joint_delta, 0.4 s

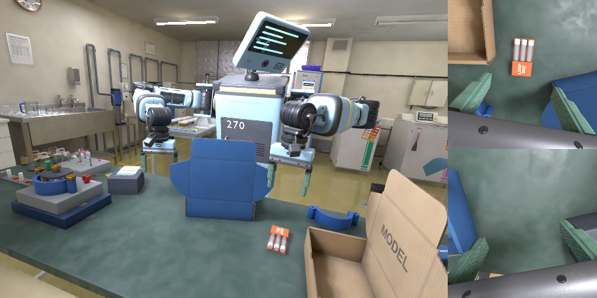R joints 112 44 -107 100 93 -78 31, 484 -234 131, 0 -1 -100, 41 -91 1, 102. L joints 109 39 -93 84 93 -90 36, 544 240 189, 0 0 -100, -17 -99 0, 86. Torso joints 487. Base. Camera 1143 241 449, -91 -30 -27, -33 94 6

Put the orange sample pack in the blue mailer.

R500500500500500500500500 L448496468496467568498500 B500500500
